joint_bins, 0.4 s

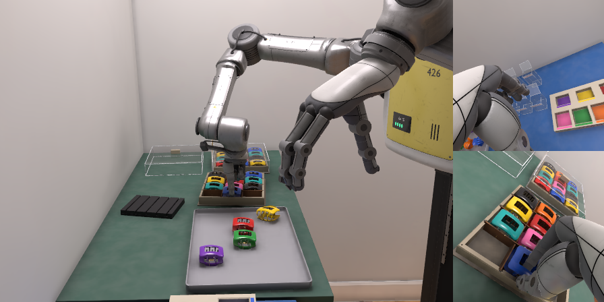R joints 81 73 -110 110 -101 84 -11, 437 -404 45, 3 7 -100, -41 -91 -8, 0, tips 17 39 134, 17 61 136, 7 49 68, -12 46 60. L joints 51 74 -21 132 71 -97 60, 567 318 365, 0 0 -100, -100 0 0, 104, tips 9 10 133, 25 -112 135, 7 -113 135, -11 -113 131. Torso joints 682. Base. Camera 887 803 566, -32 -90 -29, -94 35 -2

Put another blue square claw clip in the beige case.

127 128 128 128 127 127 128 0 128 125 129 128 130 129 128 128 128 128 128 128 128 128 128 128 128 128 128 255 128 128 128 128 128 128 128 128 128 128 128 128 128 128 128 128
